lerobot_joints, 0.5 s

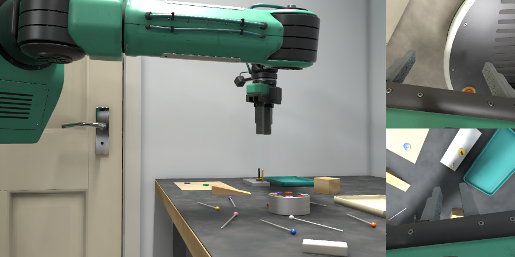R joints 87 43 -79 84 -93 99 -51, 669 -287 1003, -1 1 -100, 100 2 -1, 29. L joints -44 11 -9 93 0 -43 2, 84 263 405, 9 0 -100, -21 -98 -2, 110. Torso joints 610. Camera -268 -837 979, 76 65 3, 65 -76 0
{"right_j1.pos": 87.0, "right_j2.pos": 43.0, "right_j3.pos": -78.9, "right_j4.pos": 83.6, "right_j5.pos": -92.6, "right_j6.pos": 98.8, "right_j7.pos": -50.8, "right_grip.pos": 26, "left_j1.pos": -44.4, "left_j2.pos": 11.1, "left_j3.pos": -9.5, "left_j4.pos": 93.4, "left_j5.pos": 0.0, "left_j6.pos": -42.9, "left_j7.pos": 2.2, "left_grip.pos": 100, "t1.pos": 610.2}

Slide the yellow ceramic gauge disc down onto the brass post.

{"right_j1.pos": 84.0, "right_j2.pos": 38.0, "right_j3.pos": -80.0, "right_j4.pos": 78.6, "right_j5.pos": -95.8, "right_j6.pos": 95.2, "right_j7.pos": -29.1, "right_grip.pos": 26, "left_j1.pos": -44.4, "left_j2.pos": 11.1, "left_j3.pos": -9.5, "left_j4.pos": 93.4, "left_j5.pos": 0.0, "left_j6.pos": -42.9, "left_j7.pos": 2.2, "left_grip.pos": 100, "t1.pos": 610.2}
